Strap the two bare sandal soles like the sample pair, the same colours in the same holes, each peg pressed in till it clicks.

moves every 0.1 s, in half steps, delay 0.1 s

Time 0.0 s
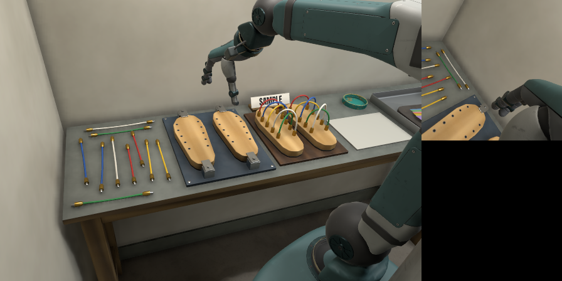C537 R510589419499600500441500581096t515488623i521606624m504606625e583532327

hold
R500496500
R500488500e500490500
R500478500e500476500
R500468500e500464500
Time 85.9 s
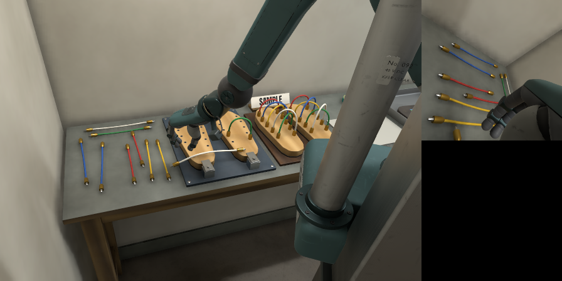C537 R489628412498599514408493538022t515529624i521565626m504565625e553499376

R509506504487526523500
R509506504487526523500
R509506504485526522500
R507506503484526524500
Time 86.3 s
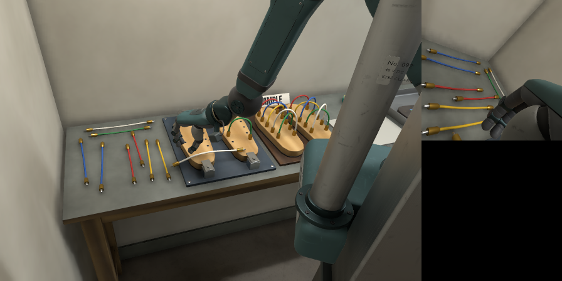C537 R490629412484598507419483556022t515529624i521565626m504565625e553500378

R507508503484524524500
R507508503484524524500
R509508504484524524500
R509508504484522526500
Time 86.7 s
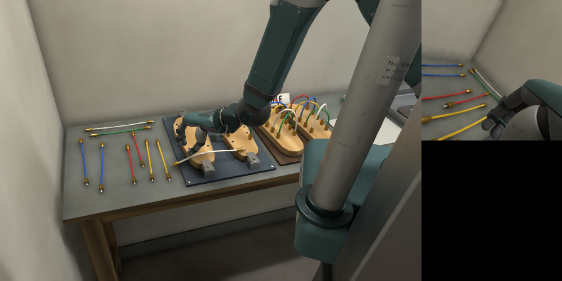C537 R491630413468595500434477572022t515529624i521565626m504565625e551503381

R507508503484522526500
R508508501484522526500
R510508502484520526500
R509508504486518525500
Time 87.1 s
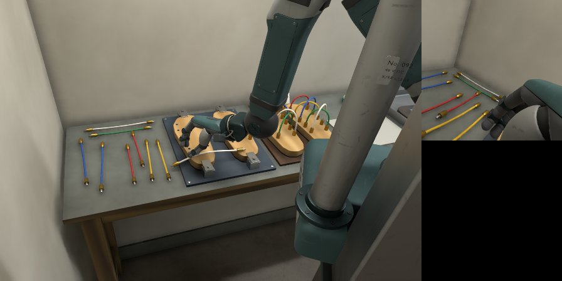C537 R492631413450587496451476584022t515529624i521565626m504565625e548507384

R506506502490512515500
hold
hold
hold
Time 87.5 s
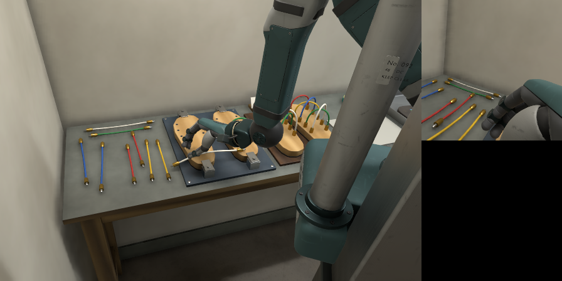C537 R493632413440580495462477590022t515529624i521565626m504565625e546511386

R487518499500498500500
R475534497500496500500
R477542498
R485538501502498501500
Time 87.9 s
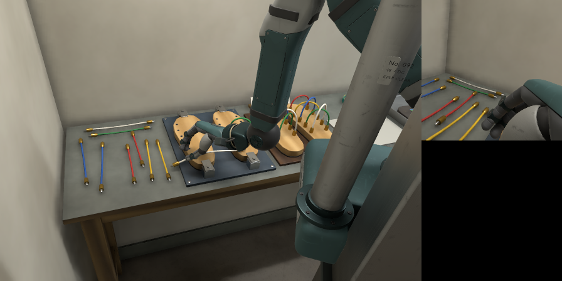C537 R490636413440580494460477589022t515529624i521565626m504565625e543514387

R495530502
R497522503
R499514502
hold
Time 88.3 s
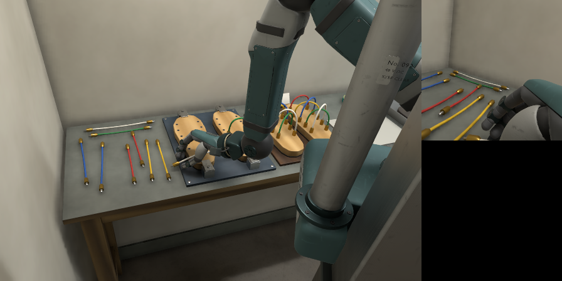C537 R488642413440580494460477588022t515529624i521565626m504565625e539521389

hold
hold
Rt500504500i501497500m499497500
hold
Rm500496500
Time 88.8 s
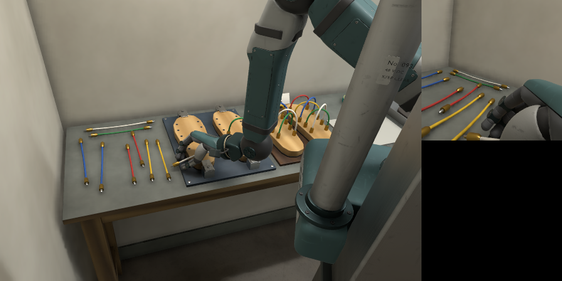C537 R488643413440580494460477588019t515530624i521564626m504564625e539521389

Rt500504500i500497500m500496499
Rt500504500i500497500m500496499
Rt500505500i500497500m500496499
Rt501505500i500496499m500496499
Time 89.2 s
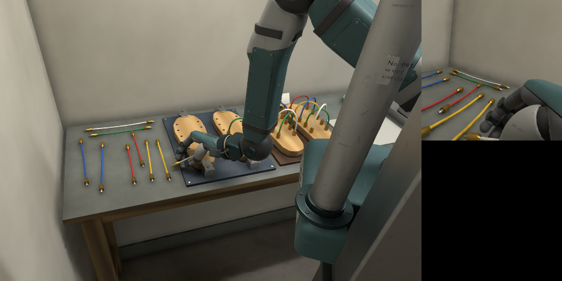C537 R488643413440580494460477588010t515535624i522560626m504559624e539521389

Rt501505499i500495499m500496499
Rm500496499
Ri499496499m501496499
Rt500502500i499495499m501496499
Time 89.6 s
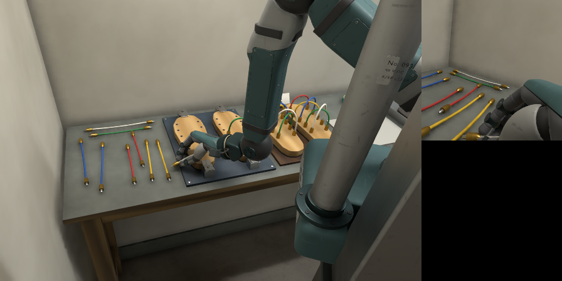C537 R488643413440580494460477588002t516539624i522556625m504555623e539521389

Ri499495498m500496499
Ri499494498m500497499
R502490501499500497500i499494498
R502474501497500497500
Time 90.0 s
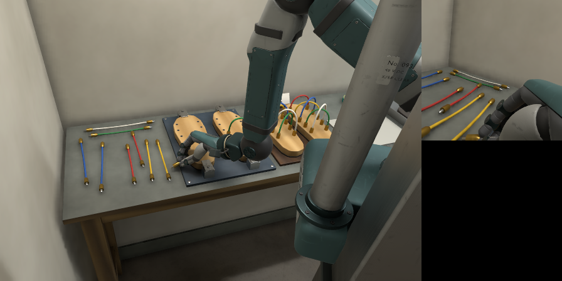C537 R488643413440580494460477589000t515538625i521553624m504551623e539521389

R506452502496502494500
R507434503494502489500i500496498
R513418505492500486500
R521406508496500483500
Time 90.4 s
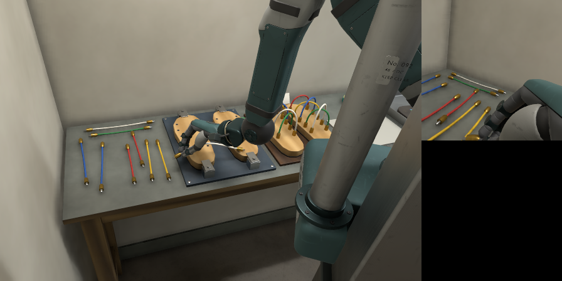C537 R490632414445583491459482590000t515538625i521553624m504551623e545511386

R525398512496500483500
R527398513494502483500
R529402513495498479500i500494498
R533410515499494474500
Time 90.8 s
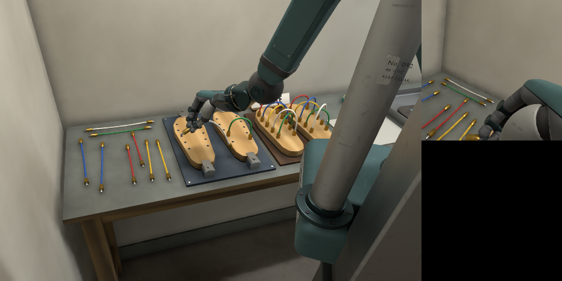C537 R495612416455589488458491590000t515538625i521553624m504551623e563493375

R531430519504488474500
R531458520508482473500
R527480523513478473500i500494497
R526490523513476473500
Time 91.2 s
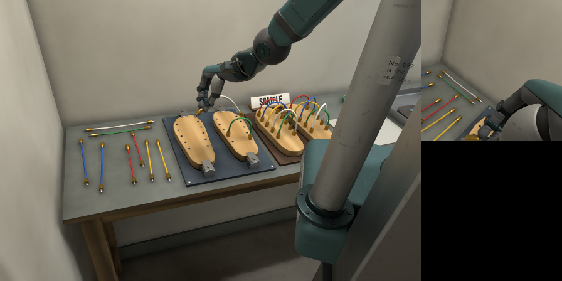C537 R502600419474596489449496586000t515538625i521552624m504551623e577485367

R526492523512476475500i499494497
R526494521512474475500i499497499
R526496521514474475500i499499499
R528500522513474477500
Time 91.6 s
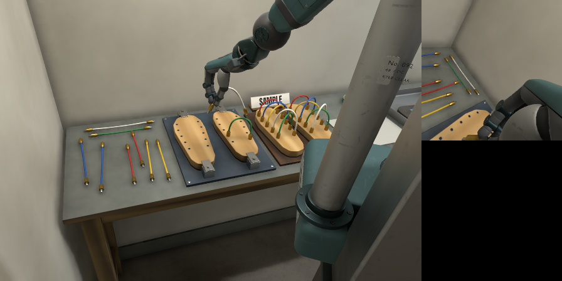C537 R508599424493600494433500575000t515538625i521550623m504551623e580484366

R528504522514474480500
R528510522516472480500i500499500
R529514520518472481500
R531516520519472484500
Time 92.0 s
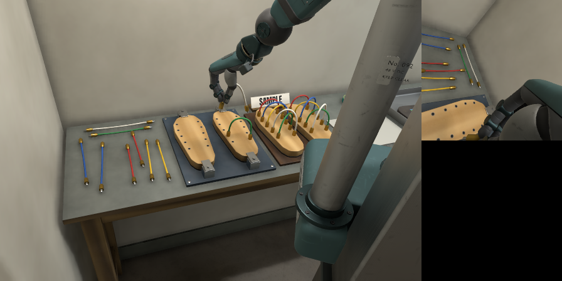C537 R515600428508600505420503560000t515538625i521551623m504551623e580484367

R531516520519472484500i499498499
R531518520519472484500
R531532519518474486500
R530552518518476486500
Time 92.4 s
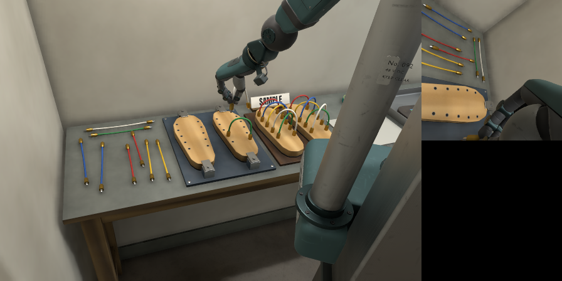C537 R521603433517596521410506544000t515538625i521551623m504551623e580484369

R523570518516484491500
R515580512510492497500
R506578507
R503570503504500501500
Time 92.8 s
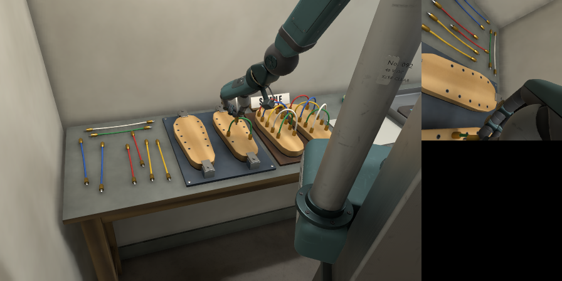C537 R525618436519593531407507535000t515538625i521551623m504551623e574489378

R504556501
R502544501
R500528500
hold
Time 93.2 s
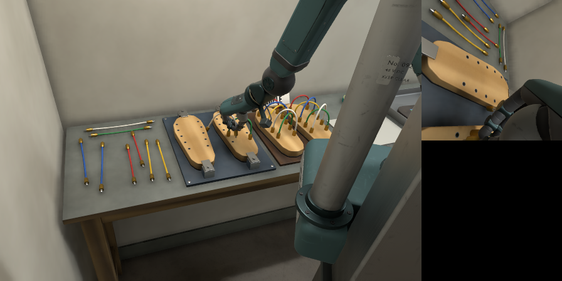C537 R525629437519593533407506535000t515538625i520551623m504551623e567496386

hold
hold
hold
hold
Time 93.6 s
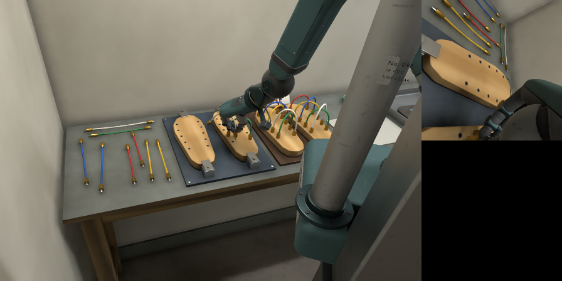C537 R525630436518593533407506535000t515538625i520551623m504551623e566497387

hold
hold
hold
hold
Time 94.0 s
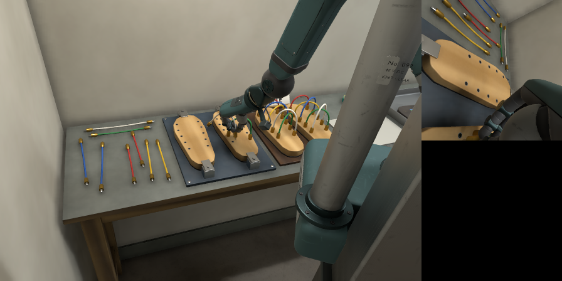C537 R525630436518593533407506535000t515538625i520551623m504551623e566497387

hold
hold
hold
hold
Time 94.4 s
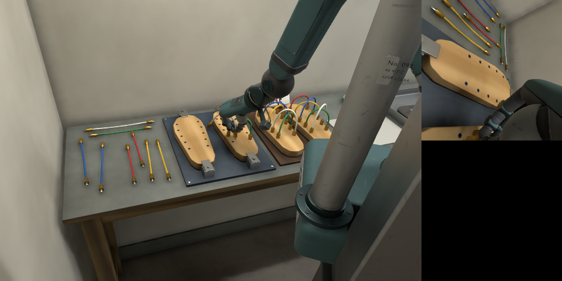C537 R525630436518593533407506535000t515538625i520551623m504551623e566497387

hold
hold
hold
hold
hold
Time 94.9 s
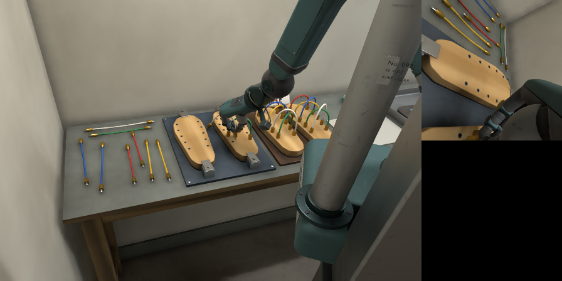C537 R525630436518593533407506535000t515538625i520551623m504551623e566497387

R500500500
R494504498
R488508498500498500500
R490510498
R496510500
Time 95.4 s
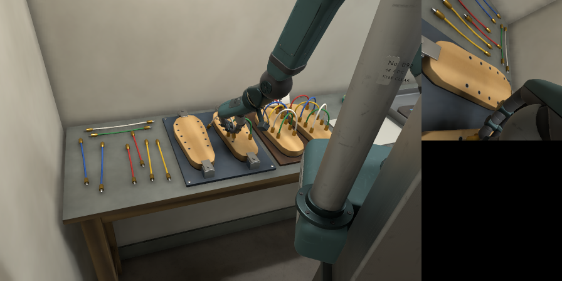C537 R524631436518593533406506535000t515538625i520551623m504551623e565497387

R500510500
R500510500
R501508498497506503500
R503506497492512505500i500498499
